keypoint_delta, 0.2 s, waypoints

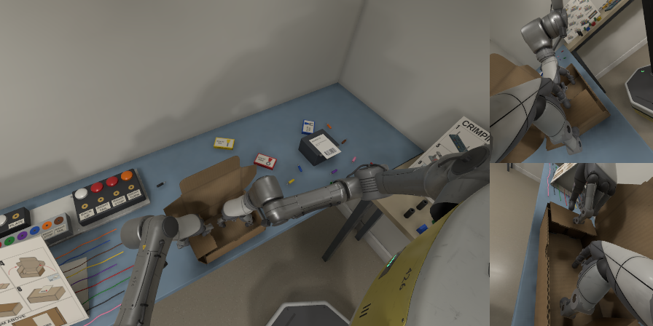R -16 908 427, 6 100 0, -100 6 3, 44, tips 12 10 131, 16 94 132, 7 47 80, -11 44 71. L -140 849 351, 3 99 10, -85 8 -52, 27, tips 15 -21 122, 17 -79 123, 7 -48 78, -11 -45 67. Base. Camera 927, 1 79 61, 100 -2 0

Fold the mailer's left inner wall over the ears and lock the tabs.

R500511501504497500514502500t500500500i501496501m500500500r500500500 L492504497506502505522494513t499505504i499488501m500501502r500501503 B500500500
